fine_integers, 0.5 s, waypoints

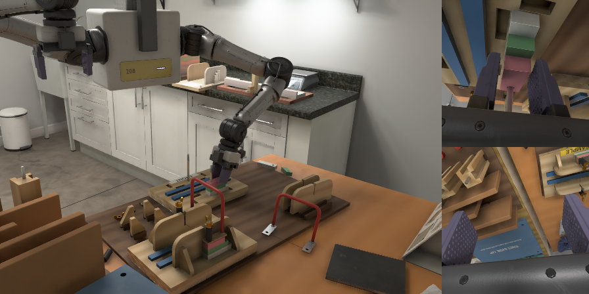R 466 -398 519, 0 0 -100, 0 100 0, 94. L 430 91 97, 3 -34 -94, 100 8 0, 33. Base. Camera 1436 -668 698, -74 56 -36, 60 80 3
46551,-39847,51870,-1,31415,-6,9400,43002,9131,9690,19389,21082,-3395,3297,0,0,0

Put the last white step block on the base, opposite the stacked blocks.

46550,-39849,51868,-1,31415,-5,9400,41745,12475,13217,21127,20213,-3011,4097,-10,-2,0
